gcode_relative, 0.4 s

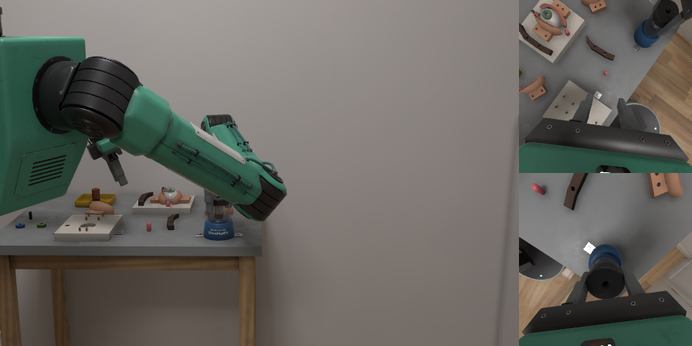R 643 -155 883, 0 0 -100, 96 -26 0, 58. L 532 80 956, 27 -21 -94, -62 -79 0, 46. Base. Camera -809 -978 1355, 88 43 -22, 44 -90 0

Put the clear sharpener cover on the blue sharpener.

T1 G91 G1 X-0.1 Y-0.1 Z-0.3 A0.0 B0.0 C0.0 S74.6
